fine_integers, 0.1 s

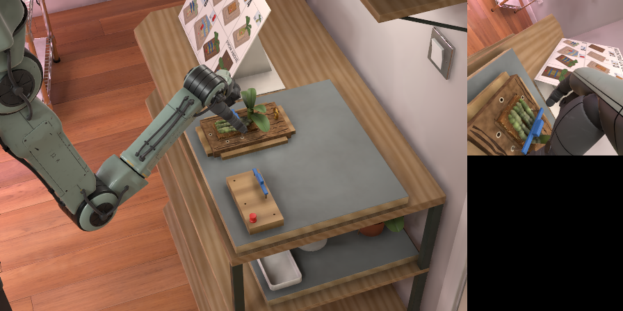R 628 99 95, 46 -19 -87, 34 94 -3, 60, tips 19 2 149, 20 110 150, 8 52 85, -13 50 75. Base. Camera -204 -1039 1372, 41 57 -71, 79 -62 -4
62815,9914,9457,4458,25871,-1554,6016,1920,163,14861,1956,10991,14967,805,5187,8513,-1335,4953,7491,0,0,0

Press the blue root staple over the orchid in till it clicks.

62748,9897,9514,4469,25870,-1542,6039,1925,136,14862,1959,11013,14965,806,5196,8792,-1336,4879,7855,-9,0,4
